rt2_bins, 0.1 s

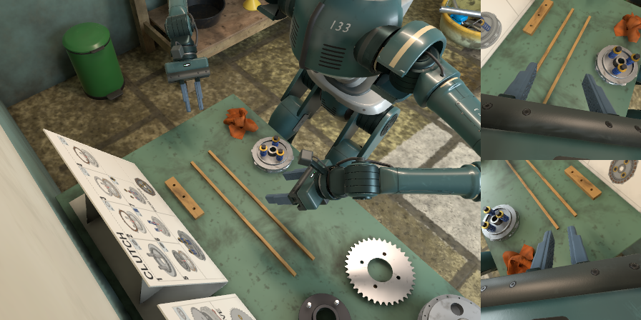R 417 -129 122, 33 68 -65, 90 -44 -1, 22. L 416 203 126, 28 -68 -67, -95 -29 -10, 70. Base. Camera 788 506 889, -37 -45 -81, -77 64 0

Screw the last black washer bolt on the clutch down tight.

0 128 128 128 128 128 128 204 129 129 128 125 132 132 93 128 128 128
